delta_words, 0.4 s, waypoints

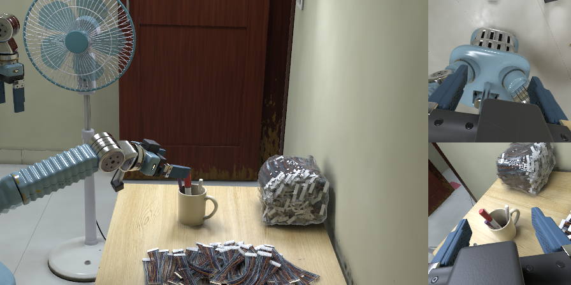R -81 657 1550, 65 38 66, 66 15 -74, 94. L -572 604 1826, 0 100 0, 72 0 -69, 94. Camera 1571, 1 36 93, 100 -4 0

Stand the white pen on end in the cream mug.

R left 6 up 6 near 6 tipaway 0 L right 0 tipaway 0
